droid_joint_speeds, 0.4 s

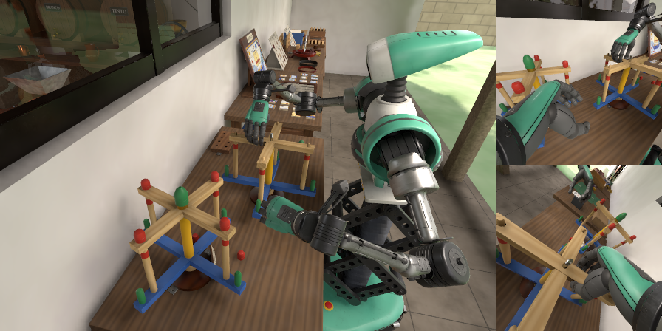R joints 76 16 -49 92 84 -90 -21, 460 55 262, -2 0 -100, 3 100 0, 24, tips 16 29 123, 21 69 125, 4 69 125, -14 68 122, -28 67 109. L joints -26 51 61 110 118 -86 -11, 332 408 250, -1 -65 -76, -94 28 -22, 46, tips 15 -16 124, 21 -78 125, 4 -77 125, -13 -78 121, -28 -80 109. Torso joints 248. Base. Camera 317 978 774, 17 -81 -56, -98 -22 2

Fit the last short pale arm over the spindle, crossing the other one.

[0.00, 0.00, 0.00, 0.00, 0.00, 0.00, 0.00, 0.75, -0.001, -0.068, 0.025, 0.001, 0.043, 0.012, 0.001, 0.019, 0.006, -0.002, 0.011, 0.002, 0.000, 0.003, 0.000, 0.00, 0.00, 0.00, 0.00, 0.00, 0.00, 0.00, 0.52, 0.000, 0.000, 0.000, 0.000, 0.000, 0.000, 0.000, 0.000, 0.000, 0.000, 0.000, 0.000, 0.000, 0.000, 0.000, 0.000, 0.000, 0.000, 0.000]
